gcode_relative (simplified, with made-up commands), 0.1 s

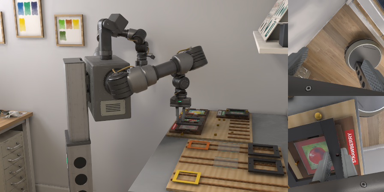R 455 2 78, 0 0 -100, -85 53 0, 21. L 377 516 230, 0 0 -100, 0 -100 0, 110. Base. Camera -221 -1693 650, 26 94 -23, 96 -27 -1

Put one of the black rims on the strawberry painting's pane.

T1 G91 G1 X0.0 Y5.6 Z-4.0 A0.0 B0.0 C0.0 S11.1
